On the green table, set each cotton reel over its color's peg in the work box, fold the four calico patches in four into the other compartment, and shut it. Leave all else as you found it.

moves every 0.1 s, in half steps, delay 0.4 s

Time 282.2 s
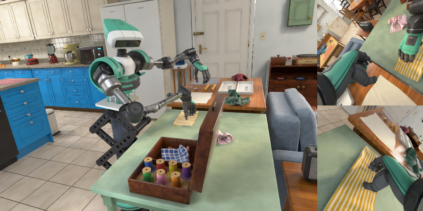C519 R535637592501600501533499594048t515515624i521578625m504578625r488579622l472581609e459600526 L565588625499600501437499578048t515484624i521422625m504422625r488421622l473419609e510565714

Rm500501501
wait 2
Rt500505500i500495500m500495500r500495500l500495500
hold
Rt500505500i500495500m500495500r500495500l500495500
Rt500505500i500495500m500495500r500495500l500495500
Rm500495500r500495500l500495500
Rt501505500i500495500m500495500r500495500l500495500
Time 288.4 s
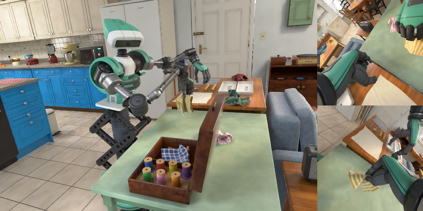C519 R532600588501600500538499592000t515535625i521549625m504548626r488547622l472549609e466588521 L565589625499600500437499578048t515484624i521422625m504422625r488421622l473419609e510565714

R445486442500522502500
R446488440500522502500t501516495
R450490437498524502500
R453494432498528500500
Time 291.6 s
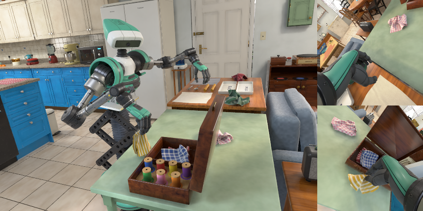C519 R475608482498600502593503464000t515536625i521549625m504548626r488547622l472549609e381596516 L565588625499600501437499578048t515484624i521422625m504422625r488421622l473419609e510564715

R534508489
R529506490500500500500
R527506492500500500500
R530506489500500502500
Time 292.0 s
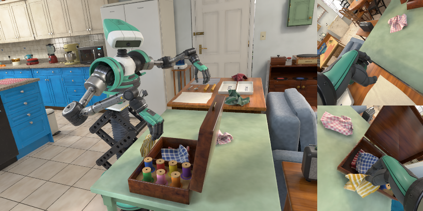C519 R488612476493600503593508463000t515536625i521549625m504548626r488547622l472549609e389587504 L565589625499600501437499578048t515484624i521422625m504422625r488421622l473419609e510564715

R536508486501500504500
R540508485
R537510484500500502500
R537510484502500502500
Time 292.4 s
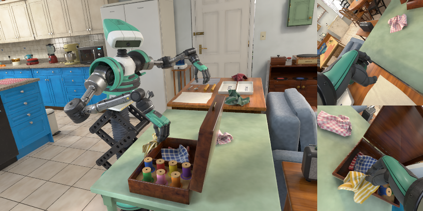C519 R494614474491600504593510463000t515536625i521549625m504548626r488547622l472549609e394582499 L565588625499600501437499578048t515484624i521422625m504422625r488421622l473419609e510564715

R538510486502500502500
R540510487501500504500
R540512485
R538512486501500504500
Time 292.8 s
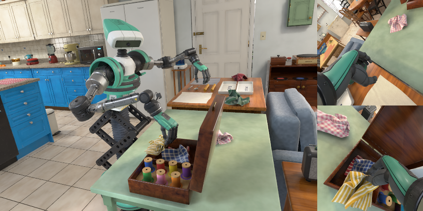C519 R501616471488599505592513464000t515536625i521549625m504548626r488547622l472549609e402578496 L565589625499600501437499578048t515484624i521422625m504422625r488421622l473419609e510564715

R536514486
R536516486501500504500
R536518486501500504500
R532518489501500504500
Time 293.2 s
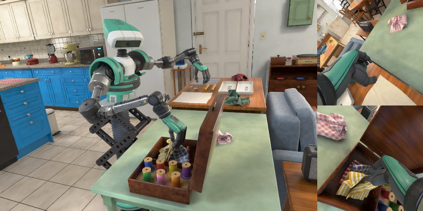C519 R509619468486599506592515464000t515536625i521549625m504548626r488547622l472549609e413582496 L565589625499600501437499578048t515484624i521422625m504422625r488421622l473419609e510564715

R527516492501500504500
R521512492
R515508495500500502500
hold
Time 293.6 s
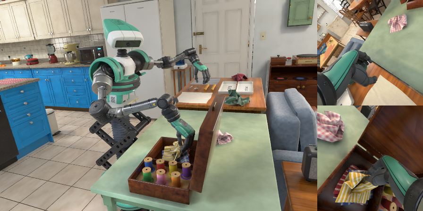C519 R517622465483598507591519464000t515536625i521549625m504548626r488547622l472549609e424585497 L565588625499600501437499578048t515484624i521422625m504422625r488421622l473419609e510564715

hold
hold
hold
hold
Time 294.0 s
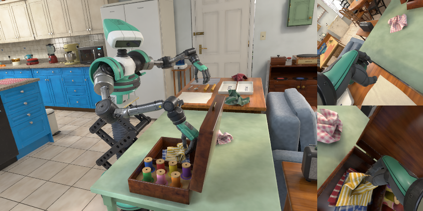C519 R521625463481598508591521464000t515536625i521549625m504548626r488547622l472549609e431585499 L565588625499600501437499578048t515484624i521422625m504422625r488421622l473419609e510564715

Rt501515495m500498498r500501500
Rt501508497i500500499m500503499r499506500l499505500
Rt500499499i501512502m500511500r500510500l499513501
Rt500493499i500515500m500513500r500513500l500515500
Rt501492500i500516501m500512501r501508499l501509500
Ri500512499r500508500l501506499
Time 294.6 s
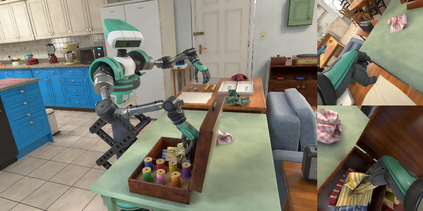C519 R521625463481598508591521464000t515536625i521549625m504549625r488548622l472550609e432586499 L565589625499600501437499578048t515484624i521422625m504422625r488421622l473419609e510564715

Rt500498500i500503499m500503500
hold
hold
hold
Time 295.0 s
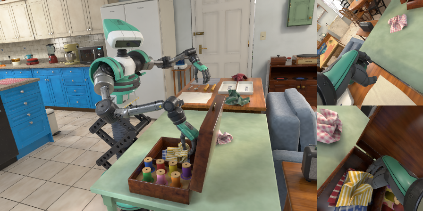C519 R521625463481598508591521464018t515530624i521564626m504563626r488560621l472564610e432586499 L565589625499600501437499578048t515484624i521422625m504422625r488421622l473419609e510564715

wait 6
R507498496498500492500
R517494492494500483500
R519476492491500477500
R514458491491498477500
R502446489492492481500
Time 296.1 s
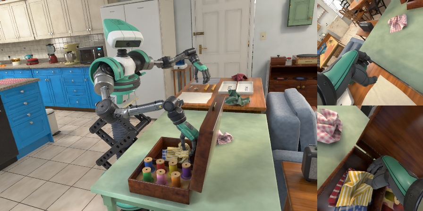C519 R521625463481598508591521464020t515529624i521565625m504565625r488565622l472567609e432586499 L565589625499600501437499578048t515484624i521422625m504422625r488421622l473419609e510564715

R488442484496482489500
R479454476499472494500
R475468469500466498500
R473480467502462500500
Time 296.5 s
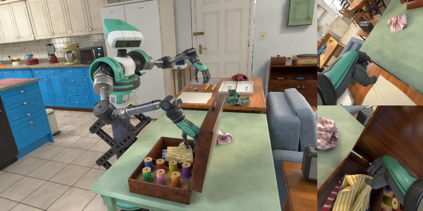C519 R525620462495600503593506464020t515529624i521565625m504565625r488565622l472567609e428586499 L565589625499600501437499578048t515484624i521422625m504422625r488421622l473419609e510564715

R475480469502462500500
R475482470500464500500
R478484474500468500500
R481488479500476500500
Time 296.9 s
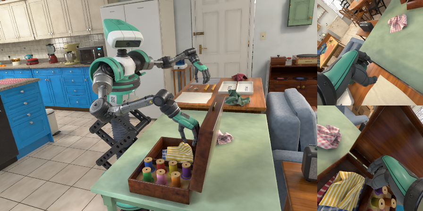C519 R522611457500600500598500481020t515529624i521565625m504565625r488565622l472567609e426583496 L565588625499600501437499578048t515484624i521422625m504422625r488421622l473419609e510564715

R487490486500482500500
R492494493
R497498497
hold
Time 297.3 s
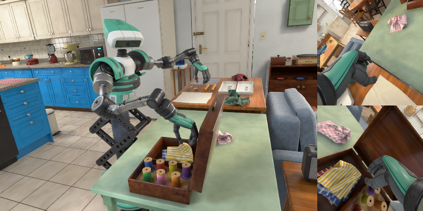C519 R517607450500600501600500507020t515529624i521565625m504565625r488565622l472567609e429579495 L565589625499600501437499578048t515484624i521422625m504422625r488421622l473419609e510564715

hold
hold
hold
hold
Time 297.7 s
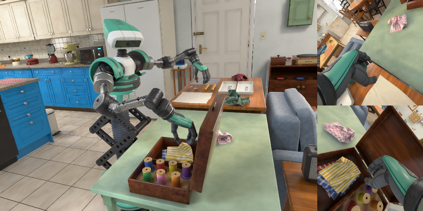C519 R515606448500600501599500515020t515529624i521565625m504565625r488565622l472567609e431577495 L565589625499600501437499578048t515484624i521422625m504422625r488421622l473419609e510564715

R492506512500492500500t500505500i500495500m500495500r500494500l500495500
R483516526498482502500
R473524538498472502500i500495500m500495500r500494500l501495500
R467528546499466504500t500504500i500496500m500496500l501496500
R466532550499464504500t500503499i500498499m500499499
R466534550499464504500t500501500i500498500m500498500l500499500
R467540546499466504500t500501500i500499500m500499500
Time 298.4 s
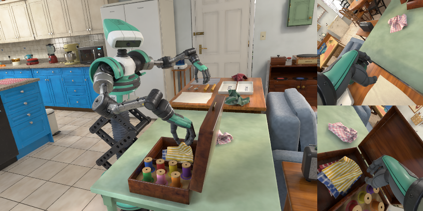C519 R513608451499600500598501520013t515533624i521561625m504561625r488560622l472563609e429578495 L565589625499600501437499578048t515484624i521422625m504422625r488421622l473419609e510564715

R471548539501468504500t500505499i500497500m500498500
R479552527501476504500t501500500i500499500m499500500e485510505
R485552515498484502500t500499500i500501500m499500500
R490542508498490502500t500498501i500501500m500501500
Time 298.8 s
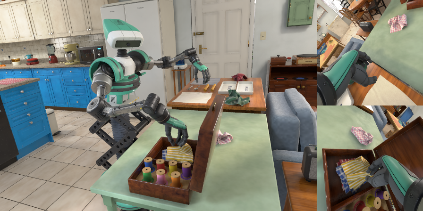C519 R506614461497600498590504544006t515536624i521557625m504558625r488557622l473559609e422581495 L565589625499600501437499578048t515484624i521422625m504422625r488421622l473419609e510564715

R493532506500494502500m501500500
R497516503
hold
hold
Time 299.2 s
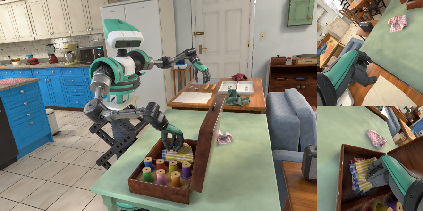C519 R501625467495600496580506560004t515537624i521556625m503557625r488557622l473560609e418584496 L565588625499600501437499578048t515484624i521422625m504422625r488421622l473419609e510564715

hold
hold
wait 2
R500502500
R500504500
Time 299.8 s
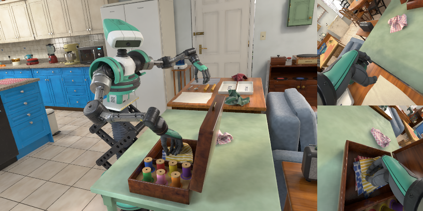C519 R500629467494600496578507562005t515537624i521557625m504557625r488557622l473560609e418585497 L565589625499600501437499578048t515484624i521422625m504422625r488421622l473419609e510564715

R500508502
R500510502
R500512500
R500510500
R498510500
R498510498
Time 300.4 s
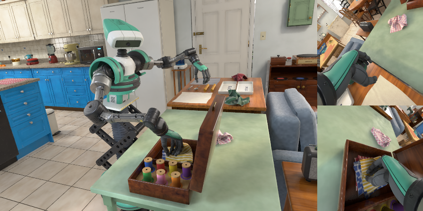C519 R501630468494600496578507562005t515537624i521557625m504557625r488557622l473560609e418585497 L565588625499600501437499578048t515484624i521422625m504422625r488421622l473419609e510564715

R499510494
R498506492
R498502490
R496500489
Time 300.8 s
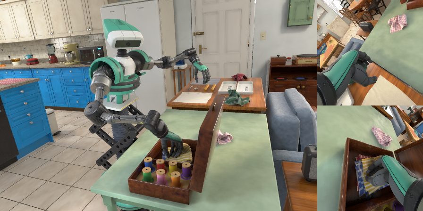C519 R500632468494600496578507562005t515537624i521557625m504556625r488557622l473560609e418586498 L565588625499600501437499578048t515484624i521422625m504422625r488421622l473419609e510564715

R496502489
R496502489m499501501
R496502489
R498502488
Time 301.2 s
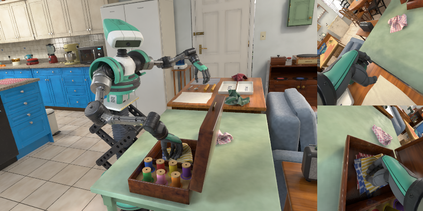C519 R500634466494600496578507562005t515537624i521557625m504556625r488557622l473560609e419586498 L565588625499600501437499578048t515484624i521422625m504422625r488421622l473419609e510564715

R498502488
R495502487
R495502487500498500500
R496504489i501500501
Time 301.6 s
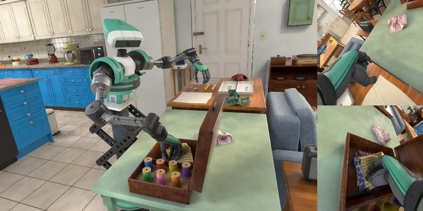C519 R499634463494600496578507562005t515537624i521557625m504557625r488557622l473560609e420586497 L565588625499600501437499578048t515484624i521422625m504422625r488421622l473419609e510564715

R496504489
R500500500
Rm501500500
R501502504
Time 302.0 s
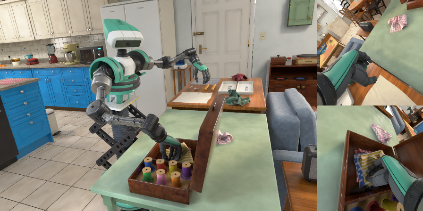C519 R499634461495600496578506562005t515537624i521557625m504557625r488557622l473560609e421585497 L565588625499600501437499578048t515484624i521422625m504422625r488421622l473419609e510564715

Ri499501499
Rm500501500
R500502500
hold
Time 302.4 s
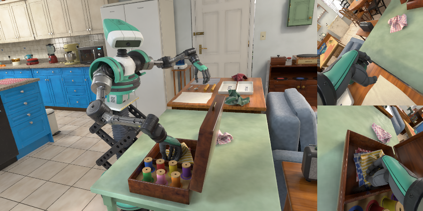C519 R499634461495600496578507562004t515537624i522556626m504557625r488557622l473560609e421585497 L565589625499600501437499578048t515484624i521422625m504422625r488421622l473419609e510564715

hold
R500490500
R500478502
R500462500
R500452500500502500500
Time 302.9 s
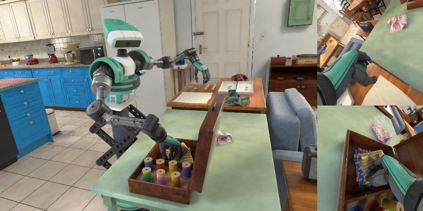C519 R499634461495600496578507562005t515537624i521557625m504557625r488557622l473560609e421585497 L565588625499600501437499578048t515484624i521422625m504422625r488421622l473419609e510564715

R504446499500502498500
R508448498502504498500
R513450495503506497500
R517452494503508495500
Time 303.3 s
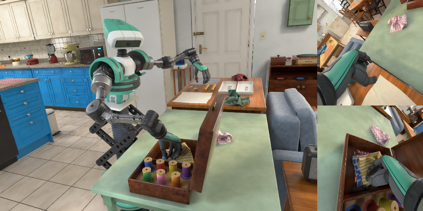C519 R499628461494600496578507562005t515537624i521557625m504557625r488557622l473560609e421584497 L565589625499600501437499578048t515484624i521422625m504422625r488421622l473419609e510564715

R518456496503508495500
R516460497503506495500
R512470498503506495500
R507478496
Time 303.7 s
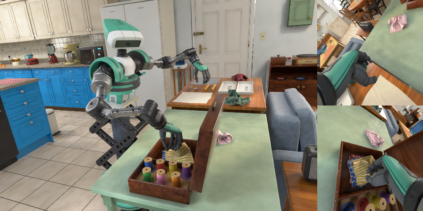C519 R501617460496600497580504559005t515537624i521557625m504557625r488557622l473560609e422581495 L565588625499600501437499578048t515484624i521422625m504422625r488421622l473419609e510564715

R503488497
R502494500
hold
hold
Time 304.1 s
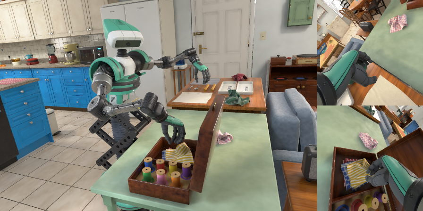C519 R504610460500600500583501556005t515537624i521557625m504557625r488557622l473560609e424579495 L565588625499600501437499578048t515484624i521422625m504422625r488421622l473419609e510564715

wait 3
R508496519500504500500t500494500i500506500m500506500r500506500l500506500 L503506483t500494500i500505500m500505500r500505500l500505500
R519490541500506500500t500488500i500511500m500511500r500512500l499511500 L506514462500502500500
R530486563500508500500t500487500i500513500m500513500r500512500l499513500 L510524441t500495500i500505500m500505500r500505500l500505500
R537482578500508500500r500509500l500508500 L514528430500502500500i500501500m501500500r500503500
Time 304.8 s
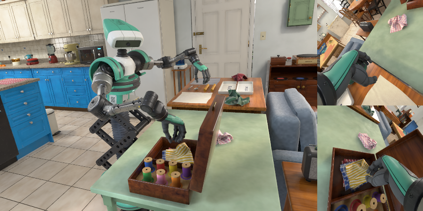C519 R504609459500600500583500556005t515537624i521557625m504557625r488557622l473560609e425579495 L565588625499600501437499578048t515484624i521422625m504422625r488421622l473419609e510564715

R544484583500510500500 L514532423500504500500t500494499i500503500m500501500
R550488581502510500500 L514530421t500500499i500501500m500500501
R557496578502508500500 L512532422500502498500t500496500i500503500m500502500
R563500575500506500500 L512530422500502498500t500502501i500501500m500502500
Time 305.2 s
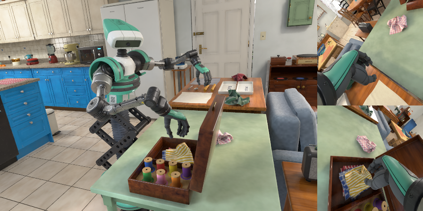C519 R509607469500600499586501552029t515525625i521569625m504569625r487569622l472572609e423581495 L566592616499600501438499579037t515479624i521427625m504427625r488426622l473425609e514566709

R566506572500506498500 L514532421500504498500t500498500i500502499
R568508569500508498500 L514534421t500502500i500499500
R568508569500508500500 L512536424498502500500
R570510569500506500500 L511536424498502500500e511506434
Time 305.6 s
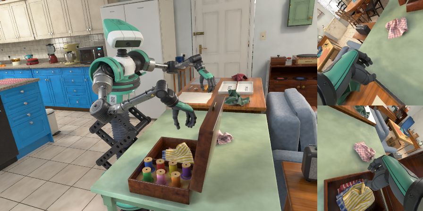C519 R520605486499600500589501546034t515523624i521571625m504572625r487572622l472573609e425584497 L569599600499600501440498580032t515475624i521429625m504428625r488428622l473426609e521572695

R571518565500504498500 L509536425500504498500
R570528559 L509538427500504498500
R564534550 L508538431
R555536539500502500500 L508532439
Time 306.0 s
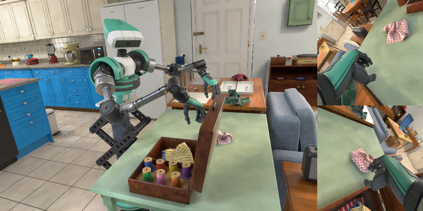C519 R534607501499600500591501542034t515523624i521571625m504572625r487572622l472573609e436587501 L572606583498600501442498581033t515477624i521429625m504429625r488428622l473426609e525575680

R543530530 L507524454500502498500
R529522522 L505516466
R515512511 L503508483
hold
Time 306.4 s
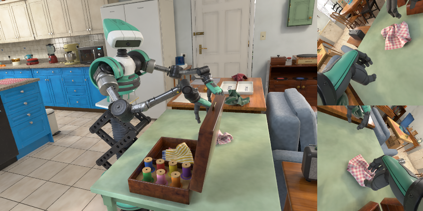C519 R548613513499600500591501540034t515523624i521571625m504572625r487572622l472573609e448589507 L574614568498600501444498583034t515477624i521429625m504429625r488428622l473426609e526576666

R500498500
hold
hold
L500500500
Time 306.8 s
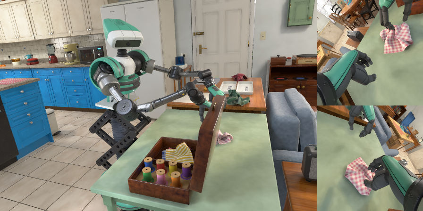C519 R554618517499600500592501540034t515523624i521571625m504572625r487572622l472573609e453590511 L575617562499600501444499583034t515477624i521429625m504429625r488428622l473426609e526577658

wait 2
R505514503494494501500
R509528506489490504500
R512536508487488505500
R512536508487488505500
R510536508487488505500
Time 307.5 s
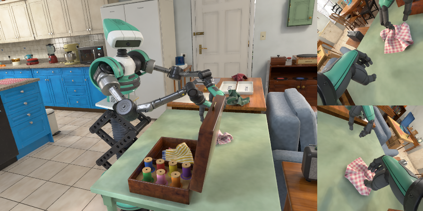C519 R554617517499600500592501540034t515523624i521571625m504572625r487572622l472573609e453590511 L575617562499600501444499583034t515477624i521429625m504429625r488428622l473426609e526577658

R510532508487490505500
R507520505493494504500
hold
hold
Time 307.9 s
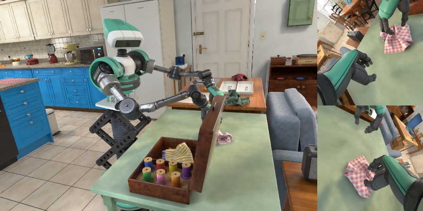C519 R556624518497600491588507547034t515523624i521571625m504572625r487572622l472573609e456590514 L575617562499600501444499583034t515477624i521429625m504429625r488428622l473426609e526577658

hold
hold
hold
hold
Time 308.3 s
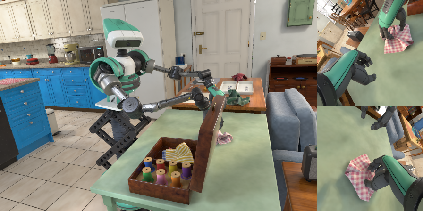C519 R557629518494599485586512550034t515523624i521571625m504572625r487572622l472573609e459590516 L575617562499600501444499583034t515477624i521429625m504429625r488428622l473426609e526577658

R500508502
R500514502
R502518502
R502516502
R500510502
R500504500
hold
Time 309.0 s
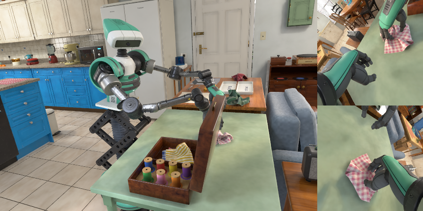C519 R557630519495599485586512550034t515523624i521571625m504572625r487572622l472573609e459590516 L575617562499600501444499583034t515477624i521429625m504429625r488428622l473426609e526577658

hold
Rt500504500i500499500m500497500r500496500l500497500
Rt500506500i500493500m500492500r500494500l500495500
Rt500506500i500491500m500495500r500494500l500495500
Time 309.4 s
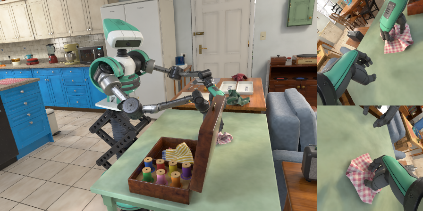C519 R558633519495599485586512550034t515523624i521571625m504572625r487572622l472573609e459591517 L575617562499600501444499583034t515477624i521429625m504429625r488428622l473426609e526577658

Rt500505500i500496500m500495500r500494500l500495500
Rt500504500i500496500m500496500l500496500
Rt500503499i500499500m500499500r500495500l500494500
Rt500508498i500496499m500498499r500495500l500494500
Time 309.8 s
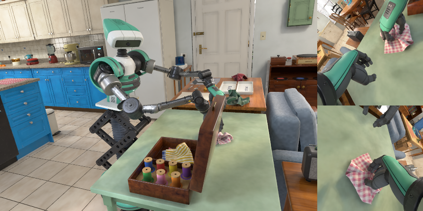C519 R558633519495599485586512550025t515527624i521567625m504567625r487568622l472570609e459591517 L575617562499600501444499583034t515477624i521429625m504429625r488428622l473426609e526577658

Rt501510497i500495499m500497499r500495500
hold
R498498500l501499500
R498498498502500498500t500501500m500499500l501499500
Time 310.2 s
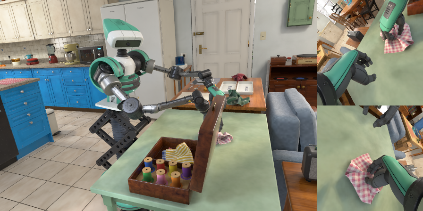C519 R558633519495599485586512550016t515532624i521563625m504563625r487561622l472563609e459591517 L575617562499600501444499583034t515477624i521429625m504429625r488428622l473426609e526577658

R495498497503500497500t499499501r500499500
R495498497504500499500t499497501i500501500l500498500
R495496497504500499500t499497501r500498500
R496496499505500497500t500497501i500501501
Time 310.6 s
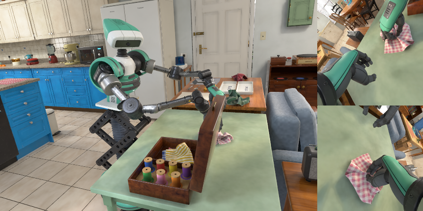C519 R558633519495599485586512550003t516541621i521558624m504560624r487558622l472560609e459591517 L575617562499600501444499583034t515477624i521429625m504429625r488428622l473426609e526577658

R496498499t500493502i500503501m500502501r500506500l500506500
R498498498504500499500r500506499
R500498498502500500500r500505500
Rr500502500
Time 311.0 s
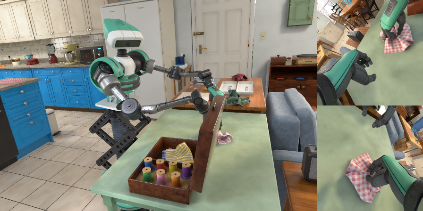C519 R557632518496599488586509550006t515538623i521559624m504560624r487556622l473558609e458591516 L575617562499600501444499583034t515477624i521429625m504429625r488428622l473426609e526577658

hold
Rt500505500i500497500m500496500r500496500l500496500
R496498501502500500500i500496500m500495500r500495500l500495500
R494498499505500497500t500505500i500496500m500495500r500494500l500495500
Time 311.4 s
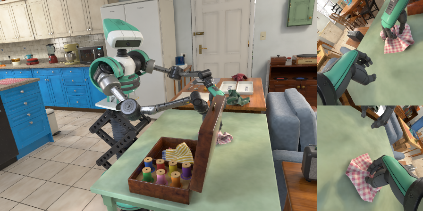C519 R557632518497599490586507551014t515532624i521561625m504561625r487562622l472564609e457592515 L575617562499600501444499583034t515477624i521429625m504429625r488428622l473426609e526577658

R494498499505500497500t500505500i500496500m500495500r500494500l500495500
R496498499506500499500t500505500i500496500m500495500r500494500l500495500
R496498499t499505500i500495500m500495500r500494500l500495500
R496500499t499505500i500495500m500495500r500494500l500495500
R498500500502500500500t500506500i500494500m500495500l500495500
